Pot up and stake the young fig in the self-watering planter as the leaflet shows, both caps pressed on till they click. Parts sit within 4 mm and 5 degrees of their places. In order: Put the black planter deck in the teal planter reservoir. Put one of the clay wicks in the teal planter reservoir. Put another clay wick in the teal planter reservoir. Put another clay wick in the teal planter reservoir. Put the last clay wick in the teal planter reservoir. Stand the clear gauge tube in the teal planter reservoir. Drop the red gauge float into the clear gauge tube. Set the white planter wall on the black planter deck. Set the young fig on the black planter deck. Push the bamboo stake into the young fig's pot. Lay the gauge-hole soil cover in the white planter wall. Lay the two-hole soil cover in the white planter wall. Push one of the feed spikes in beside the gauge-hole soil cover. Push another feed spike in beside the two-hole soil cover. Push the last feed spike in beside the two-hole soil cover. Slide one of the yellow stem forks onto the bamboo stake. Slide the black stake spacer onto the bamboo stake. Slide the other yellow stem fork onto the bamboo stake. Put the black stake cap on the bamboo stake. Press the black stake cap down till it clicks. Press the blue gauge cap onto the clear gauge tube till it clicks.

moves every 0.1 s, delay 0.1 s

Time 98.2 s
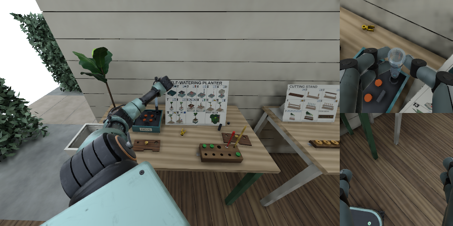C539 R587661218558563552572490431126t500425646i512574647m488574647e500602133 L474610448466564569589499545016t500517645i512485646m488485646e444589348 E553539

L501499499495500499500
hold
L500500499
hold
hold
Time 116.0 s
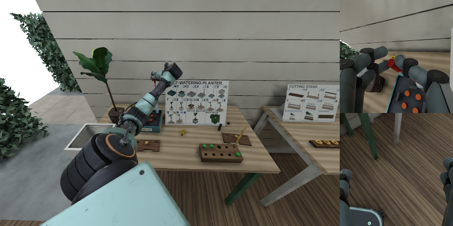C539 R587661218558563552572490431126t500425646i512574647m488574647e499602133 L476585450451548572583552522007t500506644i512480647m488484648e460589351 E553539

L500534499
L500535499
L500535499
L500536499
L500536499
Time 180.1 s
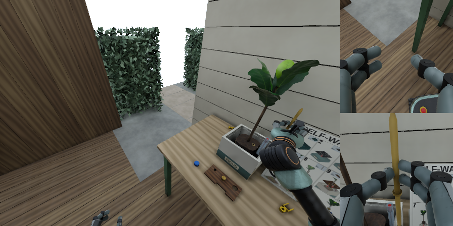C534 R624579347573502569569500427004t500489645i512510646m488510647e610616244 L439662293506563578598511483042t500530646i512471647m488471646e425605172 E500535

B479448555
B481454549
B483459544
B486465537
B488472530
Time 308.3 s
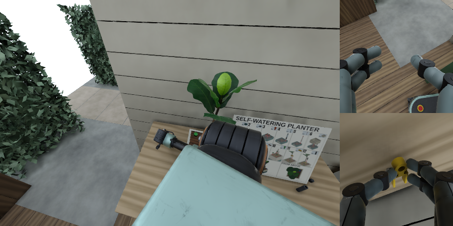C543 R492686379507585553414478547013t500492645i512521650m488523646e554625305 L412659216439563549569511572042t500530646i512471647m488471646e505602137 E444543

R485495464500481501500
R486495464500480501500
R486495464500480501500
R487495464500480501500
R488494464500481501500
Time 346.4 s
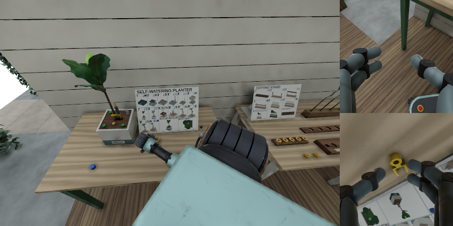C543 R472686373514585551418481554031t500476646i512524647m488523647e528631298 L412659216439563549569511572042t500530646i512471647m488471646e505602137 E444543

R503517509
R504518510500499501500i500501500
R503515508
R502509505
hold
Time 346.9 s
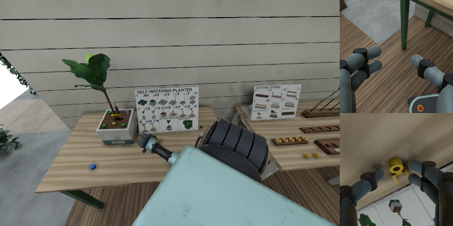C543 R473692377513585552418480553033t500474646i512524647m488525647e528631300 L412659216439563549569511572042t500530646i512471647m488471646e505602137 E444543

hold
hold
R500502500
R500501500
R500500500
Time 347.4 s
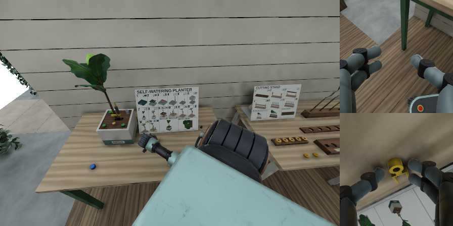C543 R473692378513585551418480553033t500475645i512525647m488525647e528631301 L412659216439563549569511572042t500530646i512471647m488471646e505602137 E444543

Rt500498501
Rt500499500
hold
Rt500502500i500494500
Rt500506501i500495501
Rt500506501i500495501
Rt500507501i500495501
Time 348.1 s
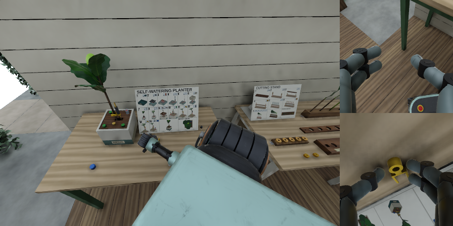C543 R473692378513585552418480553031t500476646i512521647m488525647e528631301 L412659216439563549569511572042t500530646i512471647m488471646e505602137 E444543

Rt500509500i500494500
Rt500509499i500493499
Rt500508499i500492499
Rt500512497
Rt500513496
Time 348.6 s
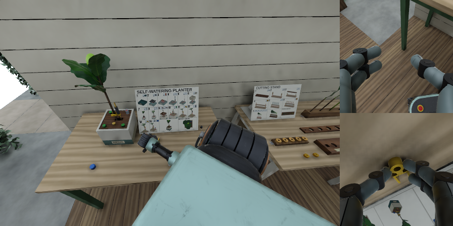C543 R473692378513585552418480553019t500485647i512517648m488525647e528631301 L412659216439563549569511572042t500530646i512471647m488471646e505602137 E444543

Rt500514494
Rt500514493
Rt500513493
Rt500511494
hold
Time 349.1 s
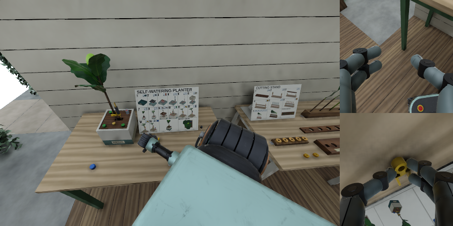C543 R473692378513585552418480553014t500492644i512522650m488525647e528631301 L412659216439563549569511572042t500530646i512471647m488471646e505602137 E444543

hold
R501502501
hold
hold
hold
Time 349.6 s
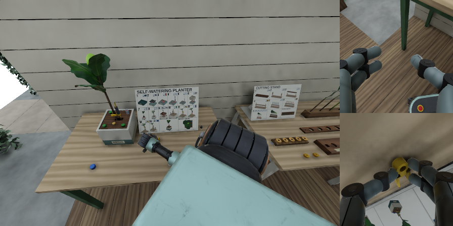C543 R473692378513585552418480553013t500494643i512524651m488525647e529631301 L412659216439563549569511572042t500530646i512471647m488471646e505602137 E444543

Rt500497501i500493498
Rt500499500i500499500
Rt500499500i500502500m500502500
Rt500500499i500504500m500503500
Rt500498499i500504499m500505500
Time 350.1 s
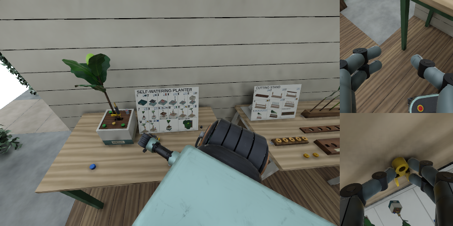C543 R473692378513585551418480553017t500491644i512525651m488526647e529631301 L412659216439563549569511572042t500530646i512471647m488471646e505602137 E444543

Rt500487501i500507498m500508500
Rt500486502i500503498m500505500
Rt500488502i500499498m500501500
Rt500493501i500496498m500497500
Rm500494500
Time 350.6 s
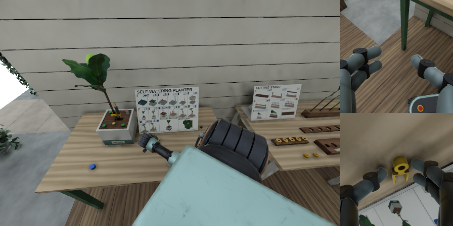C543 R473692378513585552418480553036t500477645i512528648m488532647e529631301 L412659216439563549569511572042t500530646i512471647m488471646e505602137 E444543

Ri500497499m500493500
hold
hold
hold
R498501500499500499500
R496502501499500498500
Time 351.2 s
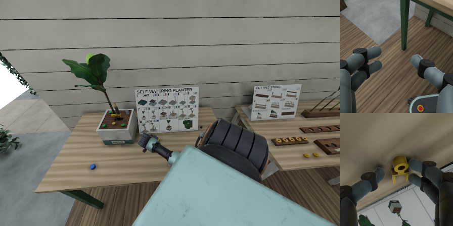C543 R473692378513585552418480553033t500475645i512525647m488525647e529631301 L412659216439563549569511572042t500530646i512471647m488471646e505602137 E444543

R495502502499500498500
R496502501499500498500
hold
R499501500
hold
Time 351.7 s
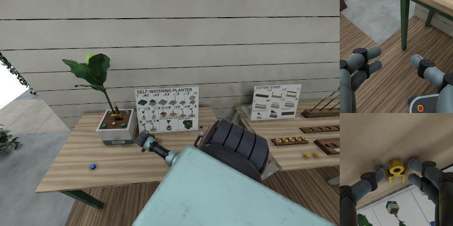C543 R471693378515585550417484553033t500475645i512525647m488525647e525630302 L412659216439563549569511572042t500530646i512471647m488471646e505602137 E444543

Rt500499501
Ri500493500
Rt500508500i500495501
Rt500508500i500495501
Rt500508500i500494501
Rt500503500i500493500
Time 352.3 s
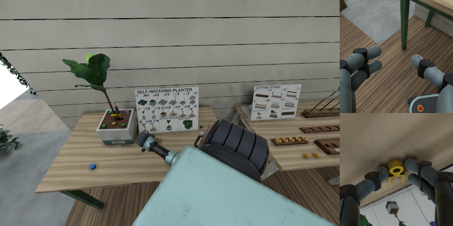C543 R471693378515585550417484553024t500481646i512520648m488525647e525630302 L412659216439563549569511572042t500530646i512471647m488471646e505602137 E444543

Rt500500499i500493499
Rt500498500i500491498
Rt500497500i500491497
Ri500490497
Ri500490496
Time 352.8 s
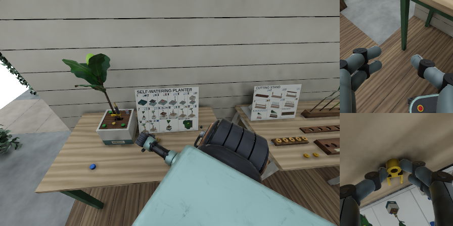C543 R471693378515585550417484553022t500479646i512511647m488525647e525630302 L412659216439563549569511572042t500530646i512471647m488471646e505602137 E444543

Rt500502499i500491496
Rt500505499
Rt500508498
R500500500
R500495500
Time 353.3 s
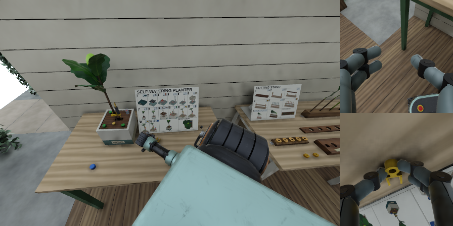C543 R471693378515585550417484553021t500479646i512509646m488525647e525630302 L412659216439563549569511572042t500530646i512471647m488471646e505602137 E444543

R500489500
R500487500500498500500
R500487500500495500500
R499488501500492500500
R497488502500488500500
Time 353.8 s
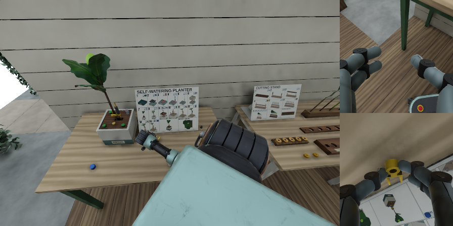C543 R471687378513585551415484549021t500479646i512510646m488525647e527630302 L412659216439563549569511572042t500530646i512471647m488471646e505602137 E444543

R495487503500485499500
R493484504500483499500
R492482505500482500500
R491481506500480500500
R490481506500480500500
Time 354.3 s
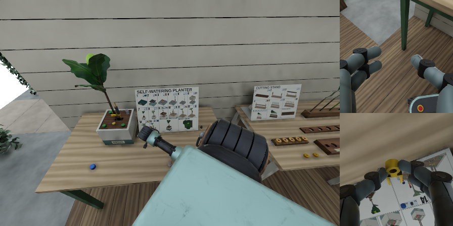C543 R467678380499585552404484523021t500479646i512510646m488525647e533629305 L412659216439563549569511572042t500530646i512471647m488471646e505602137 E444543

R490481507500480500500
R490481507500481500500
R489480507500480499500
R489480507500480499500
R489480507499480500500
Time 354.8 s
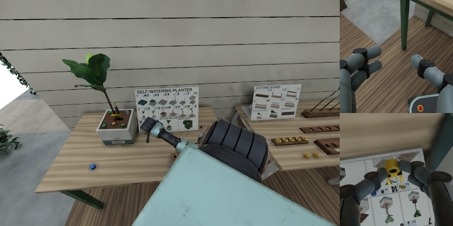C543 R461668384481585549402486487021t500479646i512510646m488525647e539626312 L412659216439563549569511572042t500530646i512471647m488471646e505602137 E444543

R489480507499480500500
R488479507500480500500
R488479507500481500500
R487477508500480500500
R487476508500480499500
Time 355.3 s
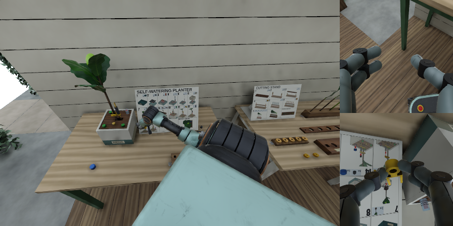C543 R455656387466586539412486454021t500479646i512510646m488525647e542620323 L412659216439563549569511572042t500530646i512471647m488471646e505602137 E444543

R485474509500480499500
R484473509500481500500
R483471509501480500500
R482468510501480500500
R480466510500481499500
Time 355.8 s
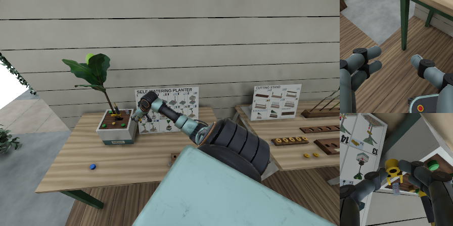C543 R446642392455586525435488425021t500479646i512510646m488525647e537613334 L412659216439563549569511572042t500530646i512471647m488471646e505602137 E444543

R478462511500480499500
R476461511501480500500
R475460511501480500500
R474460510501481499500
R475463510501481499500
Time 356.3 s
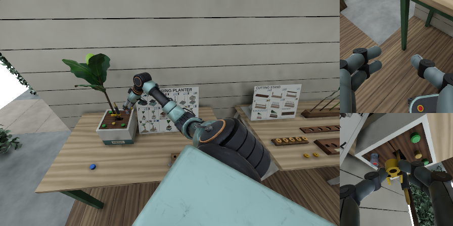C543 R434621397450586508465488407021t500479646i512510646m488525647e520604343 L412659216439563549569511572042t500530646i512471647m488471646e505602137 E444543

R478469508501482500500
R484479505501484500500
R489486503502486500500
R492495502501489500500
R492500501501493500500
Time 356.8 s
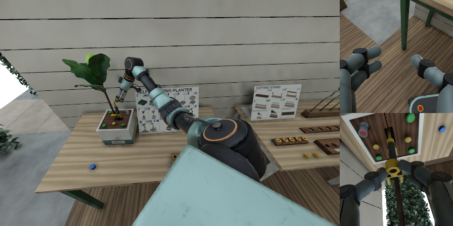C543 R425609401450586495494490401021t500479646i512510646m488525647e502590347 L412659216439563549569511572042t500530646i512471647m488471646e505602137 E444543

R489505499501496500500
R487507499
R491505499500500500500
hold
hold
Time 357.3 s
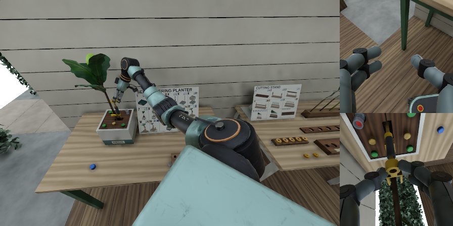C543 R420611401451587492499490400021t500479646i512510646m488525647e496587347 L412659216439563549569511572042t500530646i512471647m488471646e505602137 E444543

R501500499
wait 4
R501500499
hold
hold
R497501501499498501500
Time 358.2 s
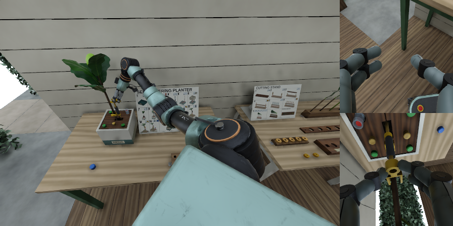C543 R420611400450587492499491400021t500479646i512510646m488525647e496587347 L412659216439563549569511572042t500530646i512471647m488471646e505602137 E444543

R494502502498496501500
R488502501498496501500
R483502500499497501500
R481502499
R485501498
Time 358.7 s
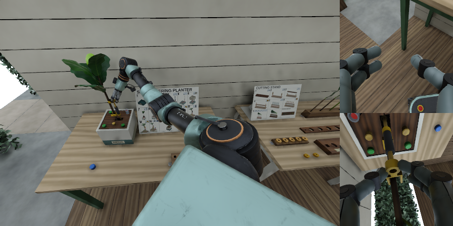C543 R415612401450585487504488401021t500479646i512510646m488525647e491581347 L412659216439563549569511572042t500530646i512471647m488471646e505602137 E444543

R492501498
hold
hold
hold
R500500500500499500500
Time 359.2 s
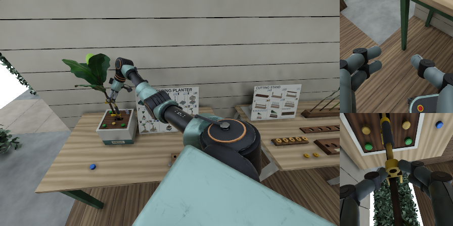C543 R411612401450585488504488401021t500479646i512510646m488525647e488578346 L412659216439563549569511572042t500530646i512471647m488471646e505602137 E444543

R500501500500498501500
R500503500
R501506499
R501508499
R501510499
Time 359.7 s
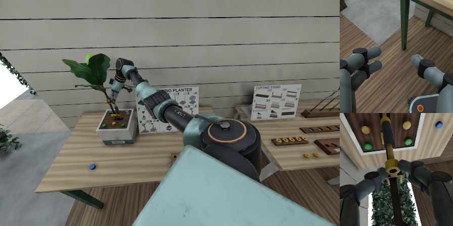C543 R411613401449585487506488401021t500479646i512510646m488525647e488577346 L412659216439563549569511572042t500530646i512471647m488471646e505602137 E444543

R501513499
R500517500
R500517500
R501514499
R501508499
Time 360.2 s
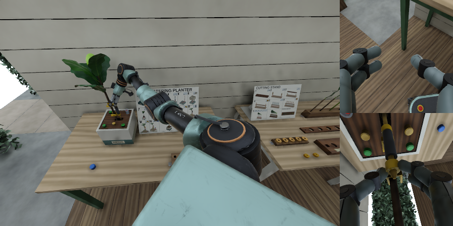C543 R411620401449585486506488401021t500479646i512510646m488525647e488579346 L412659216439563549569511572042t500530646i512471647m488471646e505602137 E444543

hold
hold
hold
Rt500501500i500500501
Rt500500499i500499500
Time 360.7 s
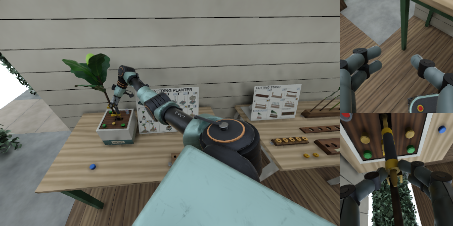C543 R411622401449585487506488401021t500479646i512510646m488525647e488580346 L412659216439563549569511572042t500530646i512471647m488471646e505602137 E444543

Rt500498500i500501500m500502500
R501500500t500497500i500502499m500503500
R504494501t500496500i500504499m500505500
R508487504t500494500i500511500m500507500
R511482508501502500500t500496500i500514500m500503500
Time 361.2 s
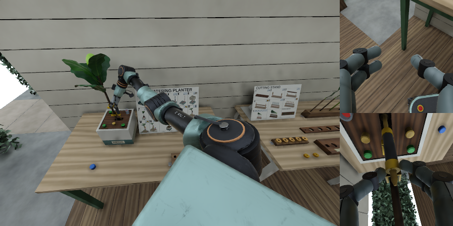C543 R411621401449585487506488401027t500476646i512512646m488527647e488579346 L412659216439563549569511572042t500530646i512471647m488471646e505602137 E444543

R512479512502504500500m500499500
R514476518503508500500m500496500
R516472524505511500500m500496500
R518469528506514500500
R520468529507517501500
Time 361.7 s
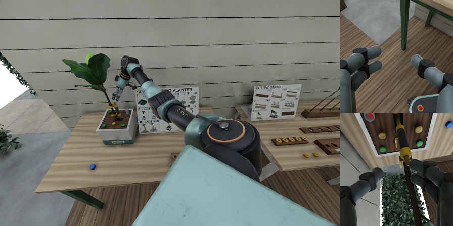C543 R418609409448586496496493400038t500472646i512526646m488528647e492578349 L412659216439563549569511572042t500530646i512471647m488471646e505602137 E444543

R521468529507518502500
R521470527506518503500
R521471524506518504500
R521473522506518504500
R520476519505518505500
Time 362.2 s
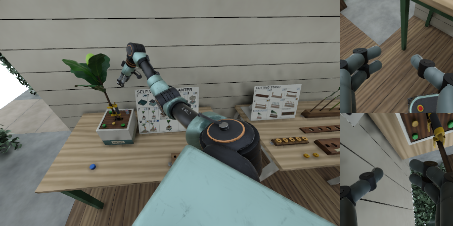C543 R428593425448582522465503406037t500472646i512526646m488527647e499578352 L412659216439563549569511572042t500530646i512471647m488471646e505602137 E444543

R520476518505518506500
R520478516505517506500
R519479514505517507500
R518481512504517508500
R517482510504516510500
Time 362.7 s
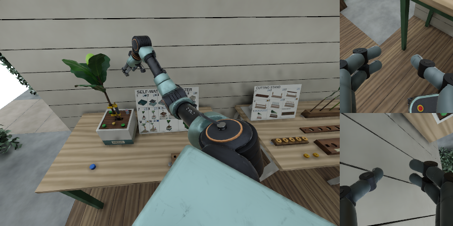C543 R438580435451574545437505423037t500472646i512526646m488527647e506580354 L412659216439563549569511572042t500530646i512471647m488471646e505602137 E444543

R516484508504516511500
R515487506504515511500
R512490503503514512500
R510492501503513514500
R508495498502512515500
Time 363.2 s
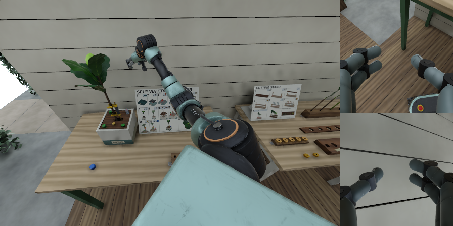C543 R446572440453561563418495443037t500472646i512526646m488527647e515584354 L412659216439563549569511572042t500530646i512471647m488471646e505602137 E444543

R506500495501511516500
R503505491500510517500
R501511488499508517500
R498517485496505517500
R496523482494503518500
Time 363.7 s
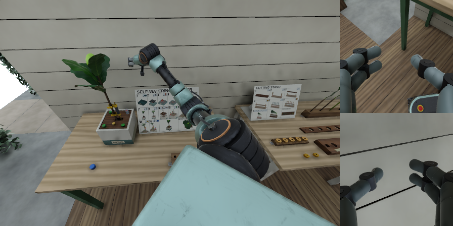C543 R448572437451547573413471460037t500472646i512526646m488527647e527591353 L412659216439563549569511572042t500530646i512471647m488471646e505602137 E444543

R495528480492502518500
R495532478491501517500
R495536476489501516500
R496537476487500514500
R498539476486500513500
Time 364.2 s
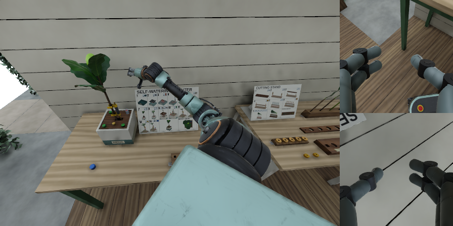C543 R445587426440540569425441470037t500472646i512526646m488527647e542596348 L412659216439563549569511572042t500530646i512471647m488471646e505602137 E444543

R500540476485500512500
R502541476484500511500
R503541476484500511500
R506541476484501510500
R507537478484501509500
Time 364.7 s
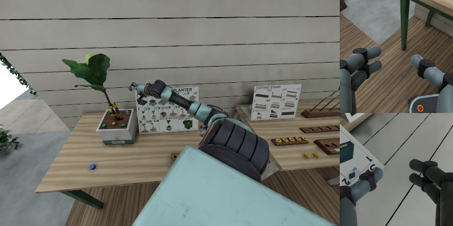C543 R445608414432543558441420490037t500472646i512526646m488527647e554599343 L412659216439563549569511572042t500530646i512471647m488471646e505602137 E444543

R505523486489500505500
R502509494496500502500
hold
R499501500
R500501500
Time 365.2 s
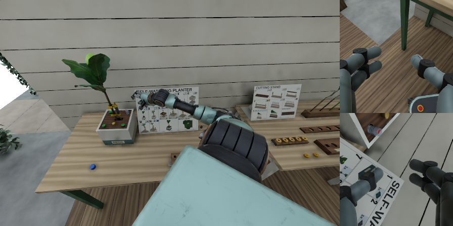C543 R447618408428546553448415503037t500472646i512526646m488527647e559598340 L412659216439563549569511572042t500530646i512471647m488471646e505602137 E444543

hold
hold
R505516491493501503500
R509531482486502506500
R513538479483504507500
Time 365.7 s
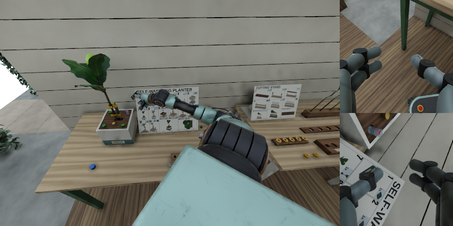C543 R448620406428547551449414506037t500472646i512526646m488527647e560598340 L412659216439563549569511572042t500530646i512471647m488471646e505602137 E444543

R515538479482504507500
R517536480483505507500
R518536481483505507500
R520534482483506506500
R522534483482507505500
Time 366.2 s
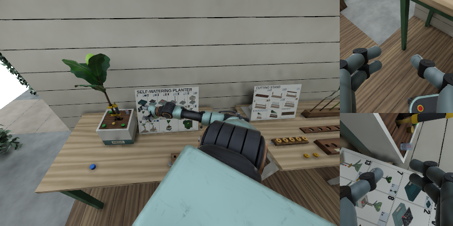C543 R455639396425551542462415536037t500472646i512526646m488527647e569597335 L412659216439563549569511572042t500530646i512471647m488471646e505602137 E444543

R525534483482507504500
R526534484483508504500
R528533485484509504500
R529532486484510504500
R532531488484510503500
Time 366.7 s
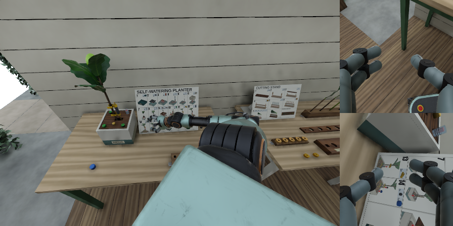C543 R468656387426557536476428566037t500472646i512526646m488527647e576594332 L412659216439563549569511572042t500530646i512471647m488471646e505602137 E444543

R534530489485511502500
R536529491485512502500
R538529492486512502500
R539527494487512501500
R535521496490512502500
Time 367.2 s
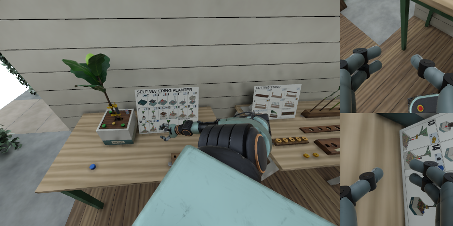C543 R487672382430563534495449586037t500472646i512526646m488527647e583589329 L412659216439563549569511572042t500530646i512471647m488471646e505602137 E444543

R515502502497507508500
R498487507503504512500
R505493506501505509500
R527510502494509505500
R544520501490512502500
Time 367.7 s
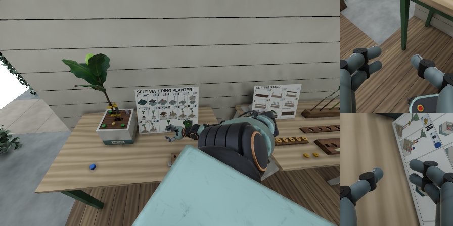C543 R495673383427557539513455589037t500472646i512526646m488527647e586586328 L412659216439563549569511572042t500530646i512471647m488471646e505602137 E444543

R549522502490513500500
R551521503491514499500
R549519504492513499500
R549516507494513499500
R551513509495513499500
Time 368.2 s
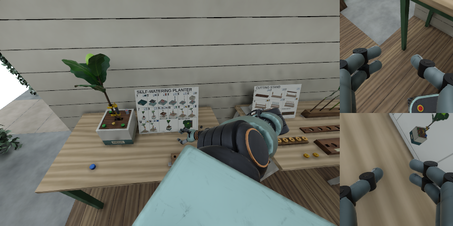C543 R520683385436563545534471589037t500472646i512526646m488527647e589582326 L412659216439563549569511572042t500530646i512471647m488471646e505602137 E444543

R551509511497513499500
R551507513498512499500
R551504517499512499500
R548500519501511500500
R545497521502510501500
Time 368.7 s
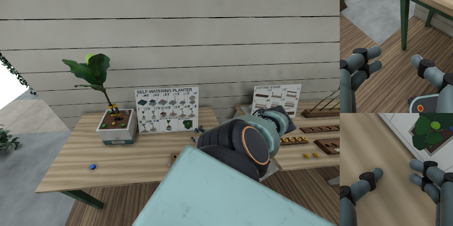C543 R548687391448567554553475581037t500472646i512526646m488527647e591579325 L412659216439563549569511572042t500530646i512471647m488471646e505602137 E444543

R543495522503509501500
R536495523504507500500
R526497522504505500500
R517500521503504501500
R508504519502502501500
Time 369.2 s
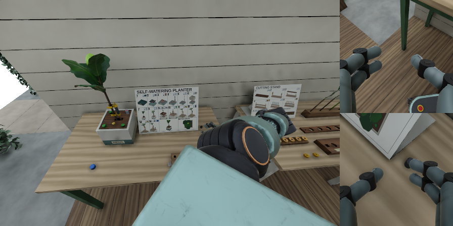C543 R568685403456563564564472572037t500472646i512526646m488527647e591581324 L412659216439563549569511572042t500530646i512471647m488471646e505602137 E444543

R501508516501501500500
R496511513
R495508508
hold
hold
